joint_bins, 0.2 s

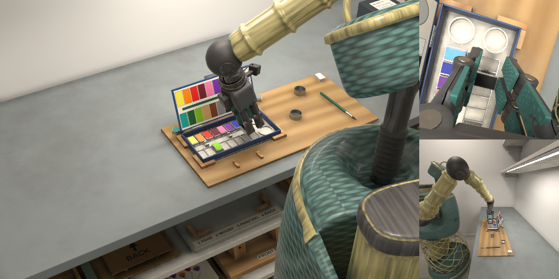R joints 135 5 55 113 -60 -71 -21, 572 73 829, 10 -33 -94, -96 -27 -1, 29. Torso joints 417. Camera -638 466 1827, 75 -18 -64, -23 -97 -1

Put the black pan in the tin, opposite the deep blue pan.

128 128 127 128 127 129 129 46 128
